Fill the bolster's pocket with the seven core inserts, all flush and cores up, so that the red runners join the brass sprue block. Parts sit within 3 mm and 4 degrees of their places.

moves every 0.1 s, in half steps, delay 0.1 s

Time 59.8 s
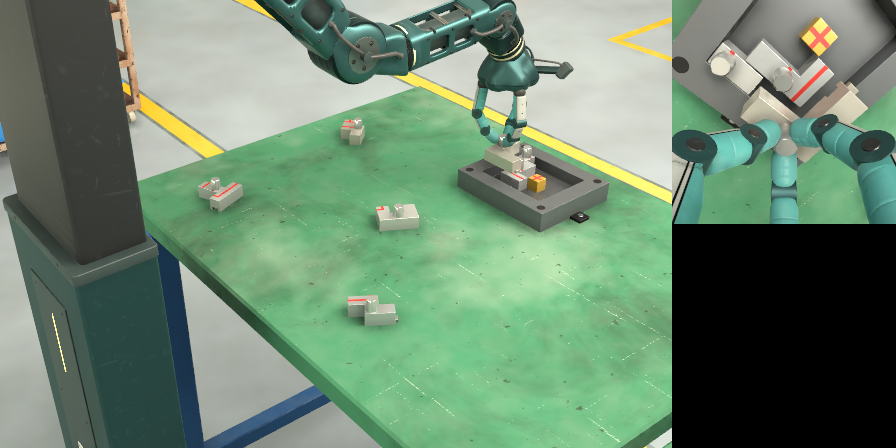C532 R569677604500600495436496423009t500489652i511507652m488507652e502617558

hold
hold
R498498498500502500500
R498504498
R498508498498504500500
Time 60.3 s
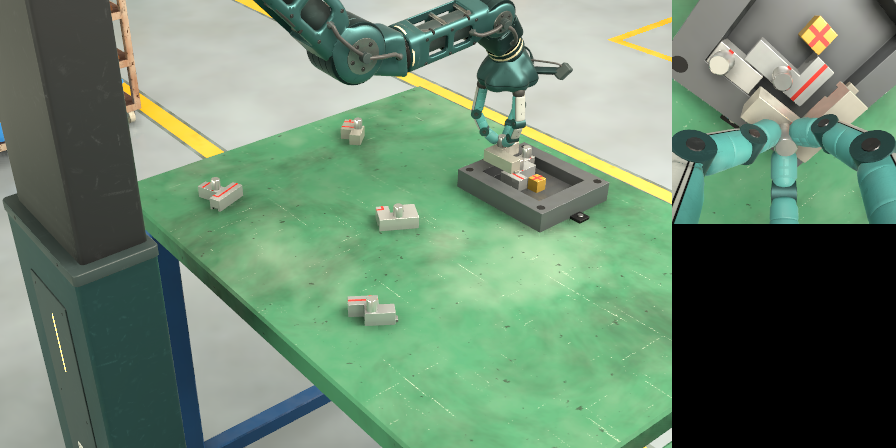C532 R569678604500600495436496424009t500489652i511507652m488507652e502618557

R498508498
R500506498
R500508498i468483473m531483475
R500508500
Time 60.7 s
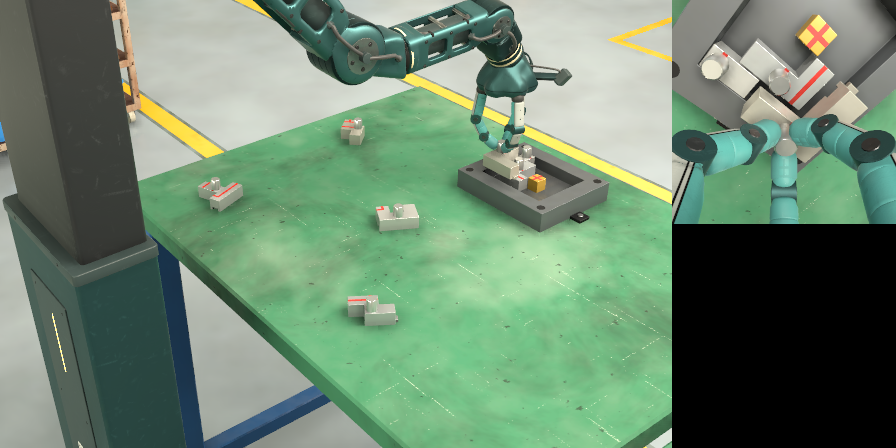C532 R569680604500600494434496425009t500489652i511507652m488507652e502618558

R500508500
R498508500
R498508500
R500508500
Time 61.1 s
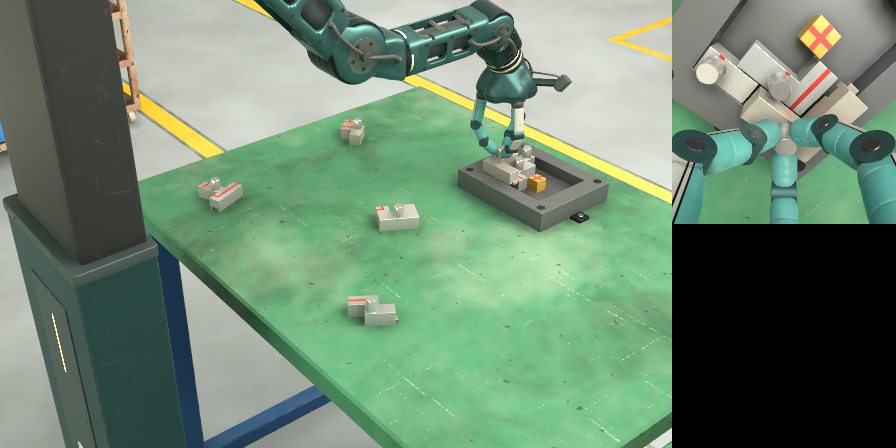C532 R569683604500600494434496425009t500488652i511507652m488507651e502618558

R500508500
R498508498
R498506500
R498508500
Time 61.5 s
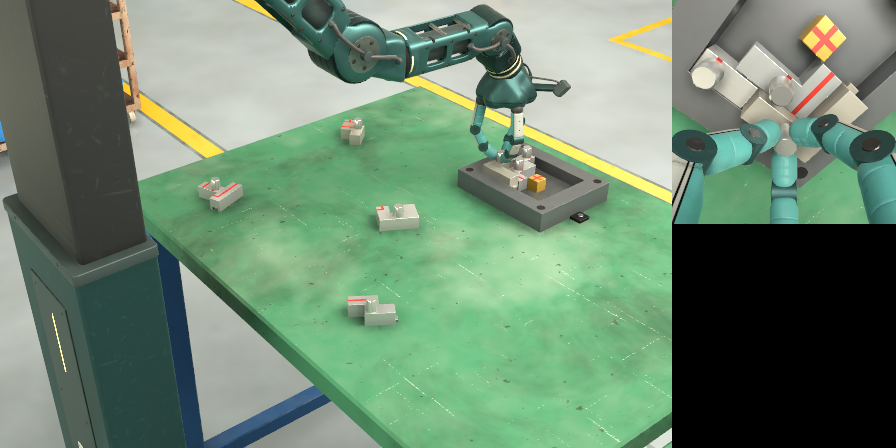C532 R569685604500600494434496425009t500488652i511507652m488507651e502617558

R500508500
R500508498
R500508498
R498506500
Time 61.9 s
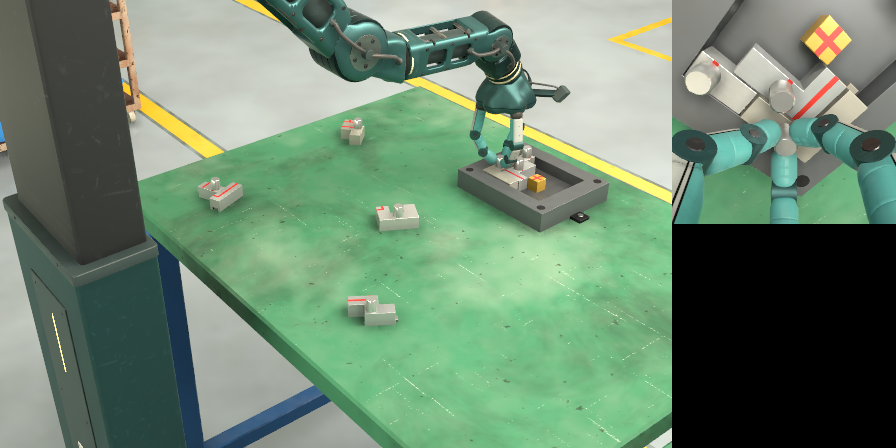C532 R569688604500600494434496425009t500488652i511507652m488507651e502617558

R498502500
hold
hold
Rt500514493i479489486m520489487
Rt500502499i496498498m504498498
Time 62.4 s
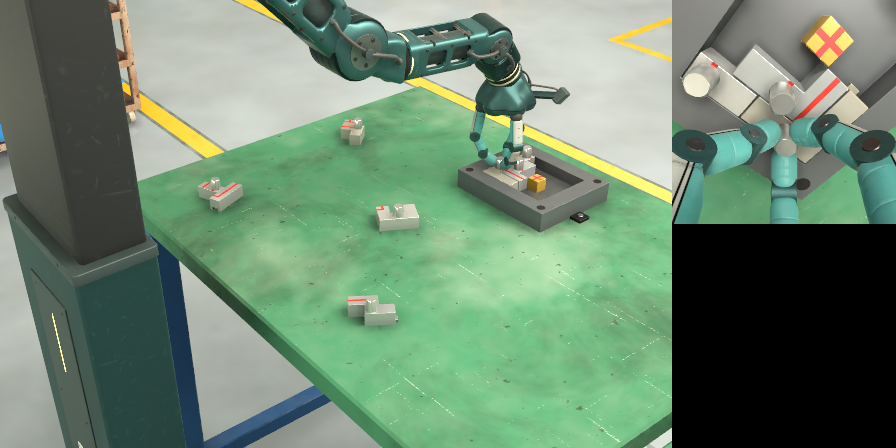C532 R569688604500600494434496425010t500488652i512507652m487507652e503617558

Rt500499500i501500500m499500500
Rt500499500i501501500m499501500
R500500500t500499500i501501500m499501500
Rt500498499i501501499m498501499
Rt500491499i506504499m493504500
Rt500487500i509505500m491505501
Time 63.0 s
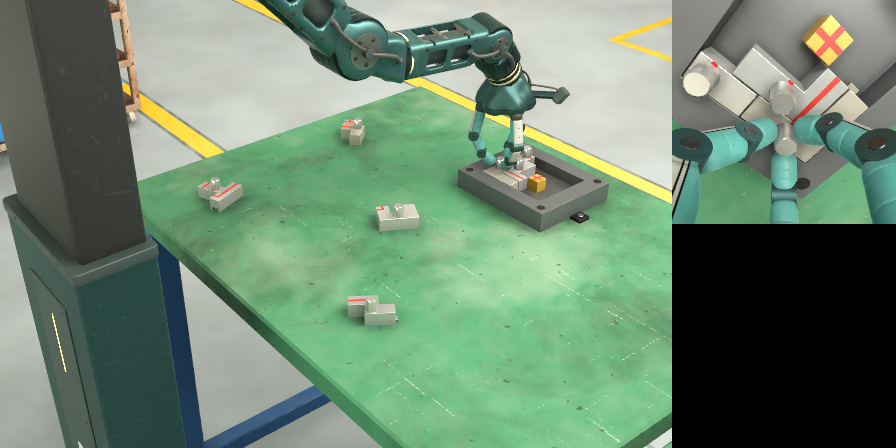C532 R569688604500600494434496425016t500485652i514508652m485509651e503617558

Rt500491500m493504501
Rt500496501i504502501m497502501
R500498500
R498478498
